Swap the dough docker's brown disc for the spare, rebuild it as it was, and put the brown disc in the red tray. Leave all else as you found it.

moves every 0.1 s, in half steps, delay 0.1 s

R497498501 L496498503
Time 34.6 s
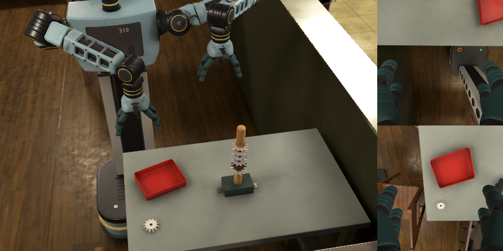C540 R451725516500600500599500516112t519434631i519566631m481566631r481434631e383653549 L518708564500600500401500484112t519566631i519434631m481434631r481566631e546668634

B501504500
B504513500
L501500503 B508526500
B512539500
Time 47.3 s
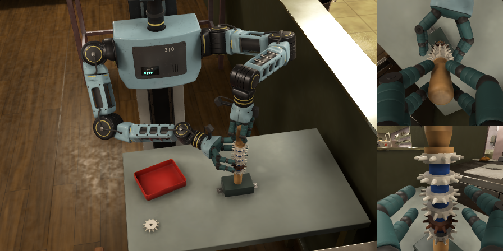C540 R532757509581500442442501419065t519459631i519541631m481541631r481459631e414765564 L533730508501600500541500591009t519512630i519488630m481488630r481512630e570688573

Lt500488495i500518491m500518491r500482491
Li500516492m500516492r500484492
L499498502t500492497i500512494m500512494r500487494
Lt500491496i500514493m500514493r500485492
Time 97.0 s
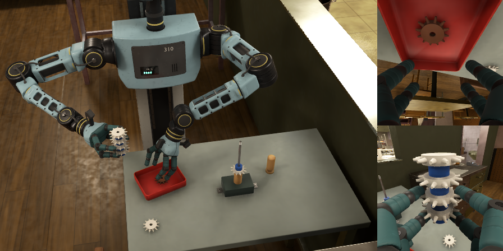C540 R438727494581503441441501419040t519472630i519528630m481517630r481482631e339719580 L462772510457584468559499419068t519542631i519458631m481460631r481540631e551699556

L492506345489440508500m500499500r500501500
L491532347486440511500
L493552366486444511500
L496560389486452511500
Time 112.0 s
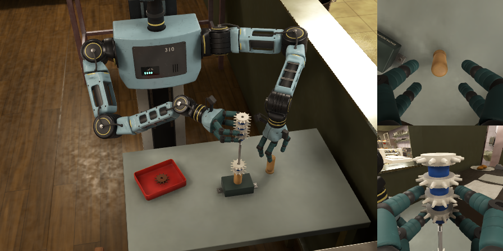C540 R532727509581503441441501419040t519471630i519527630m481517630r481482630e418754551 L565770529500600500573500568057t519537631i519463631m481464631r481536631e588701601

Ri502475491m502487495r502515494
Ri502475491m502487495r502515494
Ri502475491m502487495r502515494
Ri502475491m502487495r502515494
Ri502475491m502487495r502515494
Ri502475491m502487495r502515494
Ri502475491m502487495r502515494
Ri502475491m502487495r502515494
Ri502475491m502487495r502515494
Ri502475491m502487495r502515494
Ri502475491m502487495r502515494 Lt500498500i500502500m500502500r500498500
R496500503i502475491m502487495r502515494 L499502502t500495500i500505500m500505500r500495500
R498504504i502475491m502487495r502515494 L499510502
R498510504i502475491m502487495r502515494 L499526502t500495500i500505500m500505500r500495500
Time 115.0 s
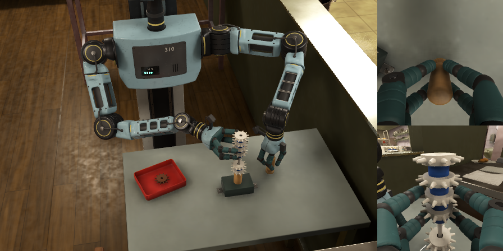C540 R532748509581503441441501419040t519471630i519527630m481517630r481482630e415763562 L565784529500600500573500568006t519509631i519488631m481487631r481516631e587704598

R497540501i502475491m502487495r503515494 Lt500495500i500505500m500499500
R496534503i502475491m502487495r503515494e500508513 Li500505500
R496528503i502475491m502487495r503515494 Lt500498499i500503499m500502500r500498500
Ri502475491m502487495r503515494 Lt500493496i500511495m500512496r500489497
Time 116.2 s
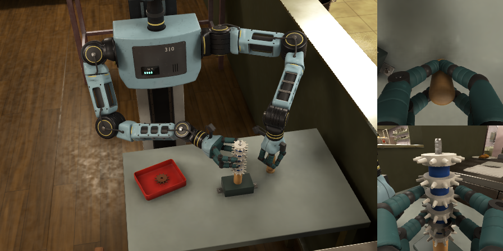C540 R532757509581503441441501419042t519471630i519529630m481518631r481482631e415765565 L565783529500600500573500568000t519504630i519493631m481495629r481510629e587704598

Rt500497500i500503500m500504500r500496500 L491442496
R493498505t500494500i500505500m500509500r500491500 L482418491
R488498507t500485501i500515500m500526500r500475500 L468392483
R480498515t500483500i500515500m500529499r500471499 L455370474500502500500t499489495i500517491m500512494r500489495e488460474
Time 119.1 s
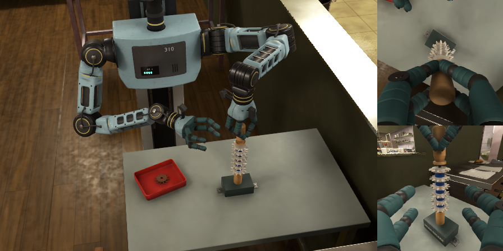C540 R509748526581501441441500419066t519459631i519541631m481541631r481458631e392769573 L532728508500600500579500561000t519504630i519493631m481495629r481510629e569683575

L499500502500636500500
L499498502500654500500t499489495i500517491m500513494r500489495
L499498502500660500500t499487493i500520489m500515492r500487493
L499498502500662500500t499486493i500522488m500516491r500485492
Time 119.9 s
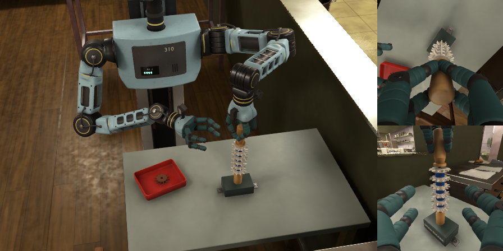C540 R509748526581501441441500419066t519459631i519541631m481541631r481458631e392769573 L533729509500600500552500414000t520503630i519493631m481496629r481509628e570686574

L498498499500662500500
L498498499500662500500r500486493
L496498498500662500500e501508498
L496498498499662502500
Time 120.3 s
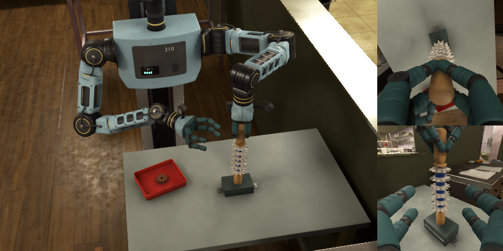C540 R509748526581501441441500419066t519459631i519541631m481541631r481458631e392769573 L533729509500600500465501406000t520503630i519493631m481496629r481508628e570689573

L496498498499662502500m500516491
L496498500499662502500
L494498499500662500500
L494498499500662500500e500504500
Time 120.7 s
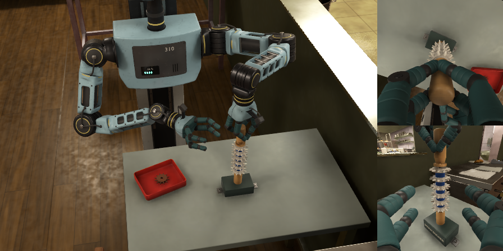C540 R509748526581501441441500419066t519459631i519541631m481541631r481458631e392769573 L533729509500600500405500468000t520503630i519493631m481496629r481508628e571690573

L494498499500662500500
L493498501500662500500
L493498501500662500500
L493498501500662500500
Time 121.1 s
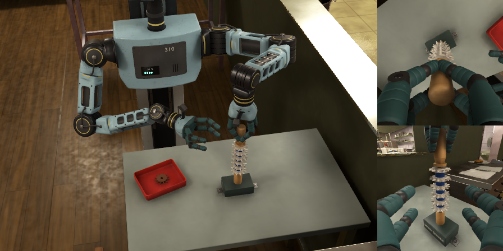C540 R509748526581501441441500419066t519459631i519541631m481541631r481458631e392769573 L533729508500600500416500554000t520503630i519493631m481496629r481508628e571691573

L494498504500662500500
L494498504502662501500
L494498504502662501500e497504496
L494498504500654500500
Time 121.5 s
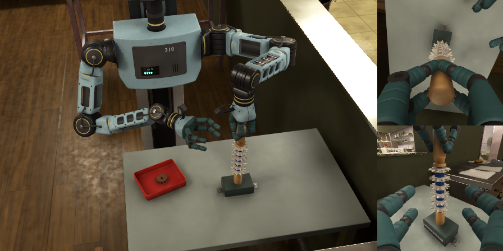C540 R509748526581501441441500419066t519459631i519541631m481541631r481458631e392769573 L533729508500600500490500600000t520503630i519493631m481496629r481508628e571693572

L496498505500614500500
hold
hold
hold
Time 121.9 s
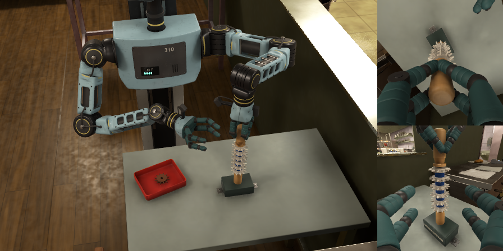C540 R509748526581501441441500419066t519459631i519541631m481541631r481458631e392769573 L533729508499600500538500592000t520503630i519493631m481496629r481508628e571693572

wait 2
Lt499489494i500520489m500514492r500487494
L496498503501496498500t499497497i500510494m500505497r500494498
L496498503501488498500t499507500i500498499m500495501r500502502
L496498503500474500500t499510501i500494500m500491502r500505502
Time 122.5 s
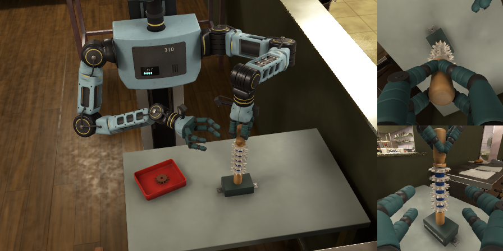C540 R509748526581501441441500419066t519459631i519541631m481541631r481458631e392769573 L533729508500600500538500592000t520504630i519492631m481495629r481509629e571693572

L498498504498436499500m500491503r500505503
L497498505500394500500t499508502m500491502r500506503
L497498505500360500500t499507502m500496501r500507503
L495498506500344500500t499506501m500499500e499490502
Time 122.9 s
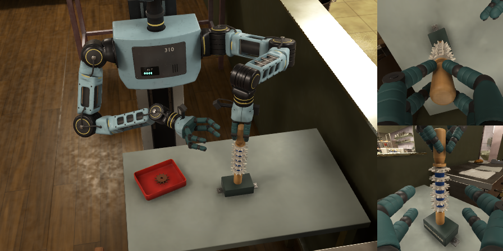C540 R509748526581501441441500419066t519459631i519541631m481541631r481458631e392769573 L533729508500600500503500600009t519512631i519487631m481486631r481509630e571693572

L496498505500340500500m500501499r500508502e499488502
L496498503500340500500t500499499r500502500
L497500501500340500500t500497500m500501500r500499499
L499500502500340500500r500497499
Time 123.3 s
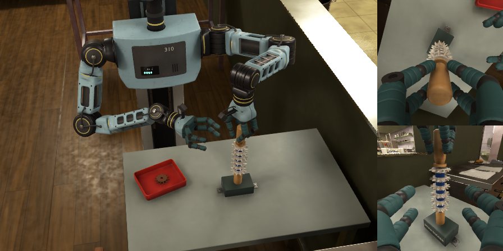C540 R509748526581501441441500419066t519459631i519541631m481541631r481458631e392769573 L533729508499600500424500566013t518516631i519487631m481486631r481516632e571691573

L499498502500340500500
L497498501500340500500e498488504
L497498501500340500500
L497498501501340498500
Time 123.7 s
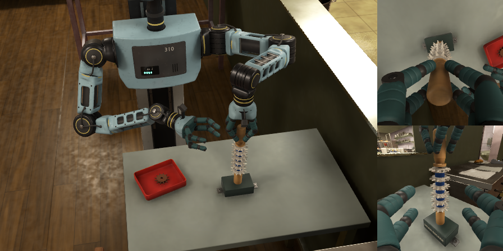C540 R509748526581501441441500419066t519459631i519541631m481541631r481458631e392769573 L533729508499600500402499483011t518513631i519487631m481486631r481514631e571690573

L496498503501340498500
L498498504501340498500
L498498504498340499500
L499498502498340499500e496484503
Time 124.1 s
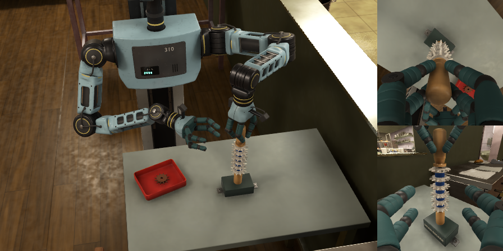C540 R509748526581501441441500419066t519459631i519541631m481541631r481458631e392769573 L533729508500600500451500413011t518513631i519487631m481486631r481514631e570689573

L497498501500340500500
L497498501500342500500
L497498501500342500500
L499500502500340500500
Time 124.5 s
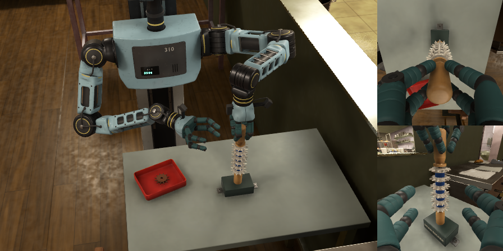C540 R509748526581501441441500419066t519459631i519541631m481541631r481458631e392769573 L533729508500600500537500407011t518513631i519487631m481486631r481514631e570686574

L496498503500340500500
L496498503500340500500
L496498503500340500500e495484502
L499500502500340500500
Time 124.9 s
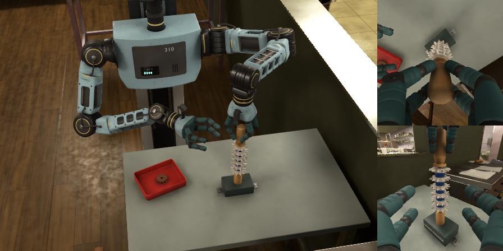C540 R509748526581501441441500419066t519459631i519541631m481541631r481458631e392769573 L533729508500600500595500470011t518514632i519487631m481486631r481514631e570685574

L499498502500340500500
L499498502500348500500
L499498502500390500500
L499498502500438500500
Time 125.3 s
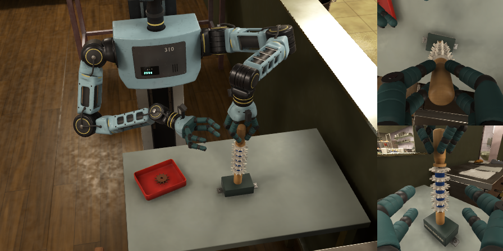C540 R509748526581501441441500419066t519459631i519541631m481541631r481458631e392769573 L533729508500600500585500553011t518514632i519487631m481486631r481514631e569683575

hold
hold
hold
hold
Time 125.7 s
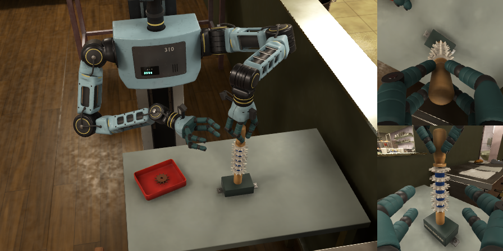C540 R509748526581501441441500419066t519459631i519541631m481541631r481458631e392769573 L533729508500600500574500567011t518514631i519487631m481486631r481514631e569683575

Lt500494500i500505500m500506500r500495500
L496500503500502500500
Lt500496500m500506500r500495500
L497500501500512500500t500500499i500505500r500499500
L497500501500552500500i500505500m500501499
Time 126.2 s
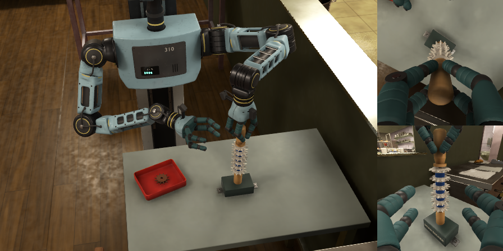C540 R509748526581501441441500419066t519459631i519541631m481541631r481458631e392769573 L533729508500600500575500567004t518510632i519490631m481490632r481511632e569683575

L497500501500600500500t500494498i500505498m500507497r500494498
L499500502500636500500t500488496i500512494m500514494r500485494e502510496
L499498502500654500500t500486494i500516491m500517492r500480490
L497498501500660500500t500487494i500517490m500518491r500480490
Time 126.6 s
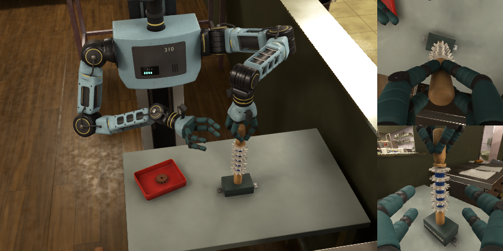C540 R509748526581501441441500419066t519459631i519541631m481541631r481458631e392769573 L533729508500600501598500520000t519507631i519493631m481495630r481509631e570684574

L497498501500662500500t499487493i500520489m500519489r500479489
L497496501500662500500t499487493i500520488m500519488r500479488
L497496501498662499500e501508498
L497496501500662500500m500519489
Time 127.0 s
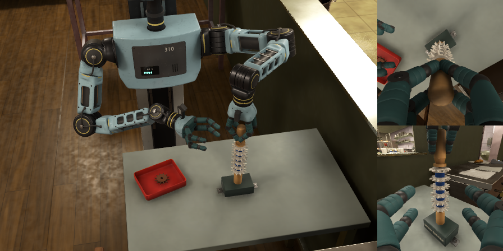C540 R509748526581501441441500419066t519459631i519541631m481541631r481458631e392769573 L533729508500600501577500436000t520505630i519493630m481496630r481507630e570686574

L497496501500662500500
L498496499500662500500
L498496499500662500500
L498496499499662502500e501506498
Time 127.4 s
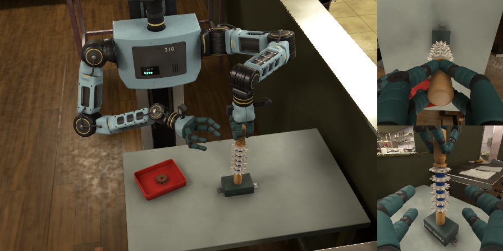C540 R509748526581501441441500419066t519459631i519541631m481541631r481458631e392769573 L533729509500600501498501400000t520505630i519493630m481496630r481507630e570688573

L496496500499662502500
L496496500497662501500
L496496500498662499500
L496496500498662499500
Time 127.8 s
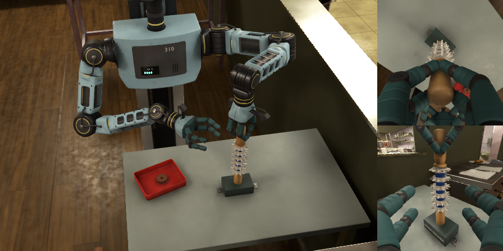C540 R509748526581501441441500419066t519459631i519541631m481541631r481458631e392769573 L533729509500600500421500439000t520505629i519493630m481496630r481507630e571690573

L496496500500662500500
L496496500500662500500e499506497
L496496500500662500500
L496496500500662500500
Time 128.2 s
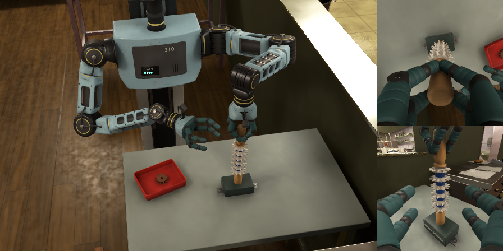C540 R509748526581501441441500419066t519459631i519541631m481541631r481458631e392769573 L533729508500600500403500524000t519505629i519493630m481496630r481507630e571691573

L496496500500662500500
L496496500499662502500
L495496502499662502500e499504497
L495496502499662502500
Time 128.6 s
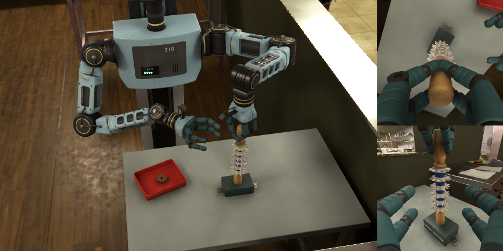C540 R509748526581501441441500419066t519459631i519541631m481541631r481458631e392769573 L533729508500600500458500591000t519505629i519493630m481496630r481507630e571693572

L495496502500654500500
L495496502500612500500
L495496502500564500500
hold
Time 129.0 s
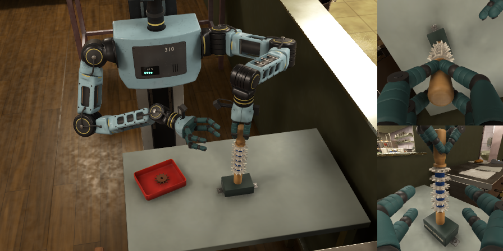C540 R509748526581501441441500419066t519459631i519541631m481541631r481458631e392769573 L533729508500600500534500594000t520505630i519493630m481496630r481507630e571693572

hold
hold
hold
L496496503500498500500t499490495i500518490m500516490r500482490
L496496503500494500500t499497498i500508496m500507496r500491495
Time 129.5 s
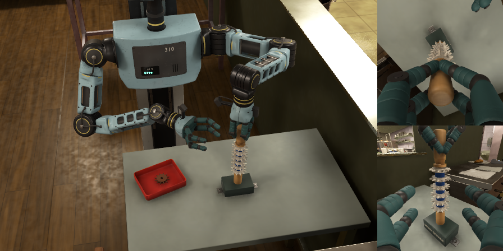C540 R509748526581501441441500419066t519459631i519541631m481541631r481458631e392769573 L533729508500600500539500592000t520505630i519493630m481496630r481507630e571693572

L496496503500488500500t499505501i500497500m500495500r500502500
L496496503500476500500t499508502i500494501m500491502r500506501
L496496503500436500500t499508502i500493501m500490502r500506501
L496496503500394500500t499508501i500493501m500490502r500507501
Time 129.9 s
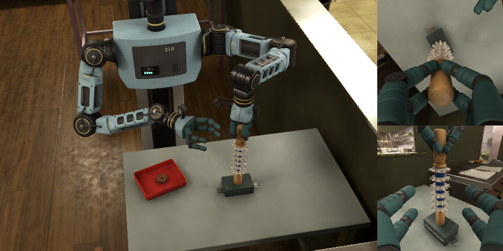C540 R509748526581501441441500419066t519459631i519541631m481541631r481458631e392769573 L533729508500600500527500596007t519511631i519489631m481490631r481510631e571693572

L496498503500362500500i500496501e499492502
L497498501500348500500t500501500i500499500m500499500r500504500
L499500502500342500500t500498500i500501500r500500499
L499500502500340500500r500498500
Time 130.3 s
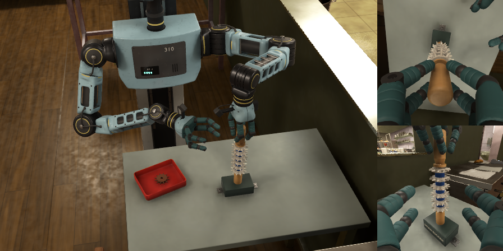C540 R509748526581501441441500419066t519459631i519541631m481541631r481458631e392769573 L533729508499600500450499587014t518515631i519485631m481485632r481516631e571692572

L499500502500340500500m500502500
L499498502501340498500e497488501
L499498502501340498500
L496498503501340498500
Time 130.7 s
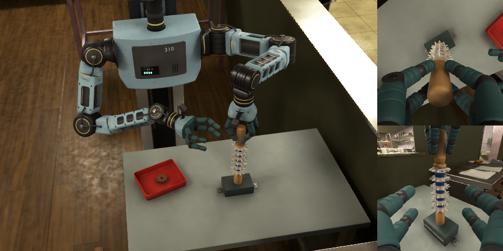C540 R509748526581501441441500419066t519459631i519541631m481541631r481458631e392769573 L533729508500600500401500516011t518513631i519486631m481486632r481514631e571691573

L496498503498340499500
L496498503498340499500
L499498502498340499500e498486504
L499498502500340500500
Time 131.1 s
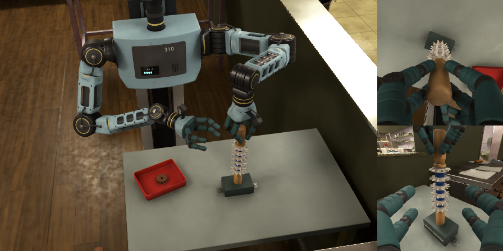C540 R509748526581501441441500419066t519459631i519541631m481541631r481458631e392769573 L533729508500600500425500433011t518513631i519486631m481487632r481513631e571690573

L499498502500340500500
L497498501500340500500
L497498501500342500500
L496498503500342500500
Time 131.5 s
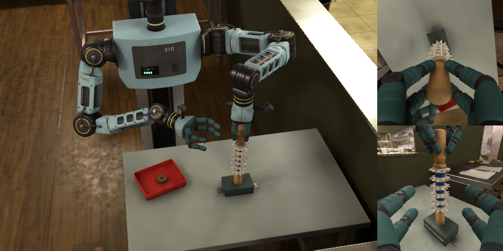C540 R509748526581501441441500419066t519459631i519541631m481541631r481458631e392769573 L533729508500600500504500400011t518513631i519486631m481487632r481513631e570688573

L498498504500340500500e496486503
L498498504500340500500
L499498502500340500500
L497498501500340500500
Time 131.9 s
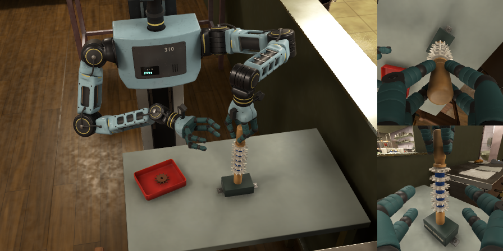C540 R509748526581501441441500419066t519459631i519541631m481541631r481458631e392769573 L533729508500600500580500440011t518513631i519486631m481487632r481513631e570686574

L497500501500340500500
L497500501500340500500e495484502
L499498502500340500500
L499498502500348500500
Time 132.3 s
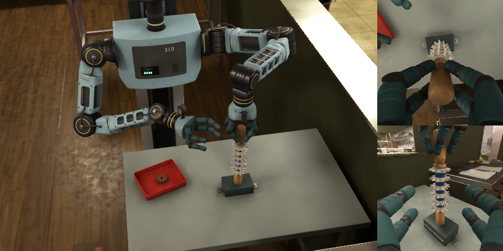C540 R509748526581501441441500419066t519459631i519541631m481541631r481458631e392769573 L533729508500600500597500524011t518514631i519486631m481487632r481513631e570684574

L498498504500390500500
L499498502500438500500
hold
hold
